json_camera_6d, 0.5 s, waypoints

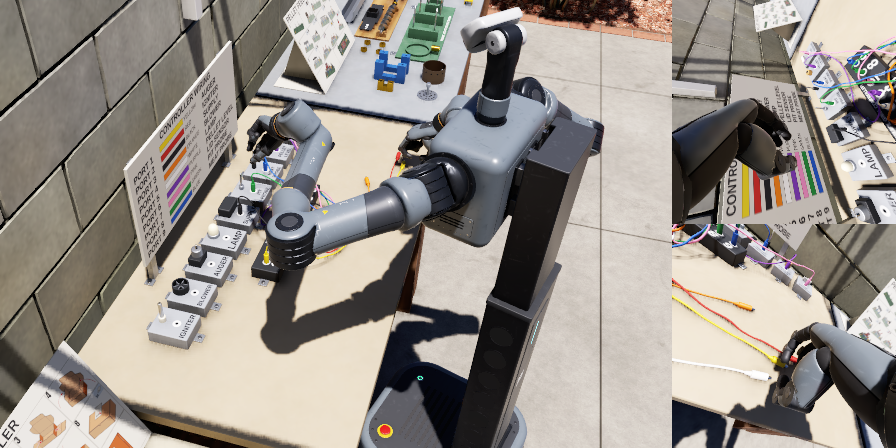R 243 -200 2219, -5 75 66, -92 -30 26, 9, tips 18 29 107, 25 64 109, 6 44 75, -13 40 67. L -198 -173 1785, -62 62 48, 8 67 -74, 25, tips 17 -26 124, 25 -68 125, 6 -67 124, -13 -40 67. Base. Camera 1361, 3 -75 -66
{"right": {"position": [0.243, -0.200, 2.219], "rotation": [-0.394, 0.596, -0.700, -0.918, -0.296, 0.265], "gripper": 0.009, "thumb": [0.018, 0.029, 0.107], "index": [0.025, 0.064, 0.109], "middle": [0.006, 0.044, 0.075], "ring": [-0.013, 0.040, 0.067]}, "left": {"position": [-0.198, -0.173, 1.785], "rotation": [0.779, 0.420, 0.465, 0.084, 0.665, -0.742], "gripper": 0.025, "thumb": [0.017, -0.026, 0.124], "index": [0.025, -0.068, 0.125], "middle": [0.006, -0.067, 0.124], "ring": [-0.013, -0.040, 0.067]}, "base": [0.000, 0.000, 0.000]}

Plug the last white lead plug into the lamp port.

{"right": {"position": [0.243, -0.192, 2.225], "rotation": [-0.396, 0.596, -0.699, -0.917, -0.297, 0.267], "gripper": 0.009, "thumb": [0.018, 0.028, 0.107], "index": [0.026, 0.064, 0.109], "middle": [0.006, 0.044, 0.075], "ring": [-0.013, 0.040, 0.067]}, "left": {"position": [-0.197, -0.177, 1.784], "rotation": [0.766, 0.443, 0.465, 0.069, 0.663, -0.745], "gripper": 0.025, "thumb": [0.017, -0.026, 0.124], "index": [0.025, -0.068, 0.125], "middle": [0.006, -0.067, 0.125], "ring": [-0.013, -0.040, 0.066]}, "base": [0.000, 0.000, 0.000]}
